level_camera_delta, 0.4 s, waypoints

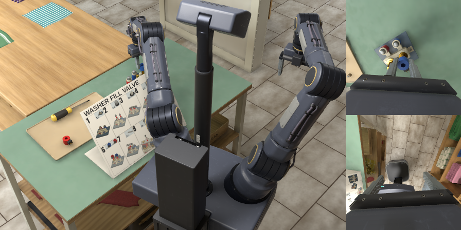R 428 1019 1289, 0 100 0, 86 0 -51, 110. L -178 1273 1723, 0 100 0, 85 0 53, 31. Base. Camera 1383, -2 68 73, 100 2 0

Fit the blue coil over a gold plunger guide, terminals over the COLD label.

R500500499500500500500 L500510500500500500470 B500500499
